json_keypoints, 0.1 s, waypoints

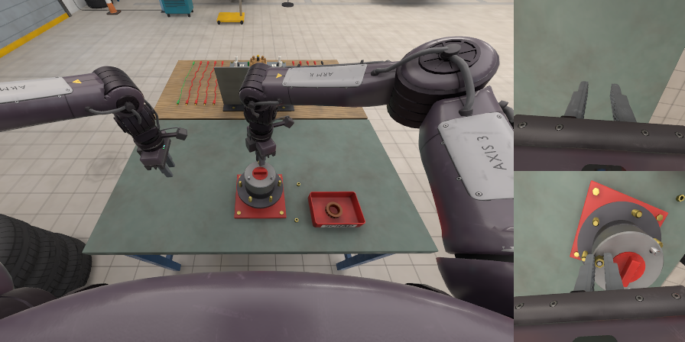R 524 -12 182, 0 0 -100, -91 -42 0, 12. L 479 287 193, 0 0 -100, -100 -9 0, 30. Base. Head 0 55. Camera 129 1 686, 57 0 -82, 0 -100 0
{"right": {"points": [523.9, -12.0, 302.2, 538.2, -5.7, 182.1, 509.2, -19.3, 182.2]}, "left": {"points": [478.6, 287.3, 312.8, 453.6, 285.2, 192.8, 503.6, 289.6, 192.8]}, "base": [0.0, 0.0, 0.000], "head": [-0.001, 0.961]}

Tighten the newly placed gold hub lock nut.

{"right": {"points": [522.3, -7.8, 302.2, 531.3, -11.2, 182.1, 512.1, -5.7, 182.2]}, "left": {"points": [478.1, 288.2, 313.0, 453.5, 285.6, 192.9, 503.5, 289.8, 193.1]}, "head": [0.001, 0.962]}
